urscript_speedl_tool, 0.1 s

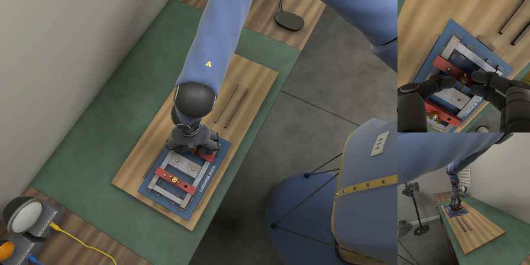R -64 939 316, 0 100 0, 100 0 5, 28, tips 0 -26 159, 15 24 160, -15 24 160. Base. Camera 992, -5 93 37, 100 5 0

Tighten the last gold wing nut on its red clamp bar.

speedl(in_tool([0.000, 0.000, 0.000, 0.00, 0.08, 0.34]), a=5)
rq_move(214)
set_thumb([0.000, 0.035, -0.009])
set_index([0.000, -0.034, -0.011])
set_middle([0.000, -0.034, -0.010])
set_base([0.000, 0.000, 0.00])
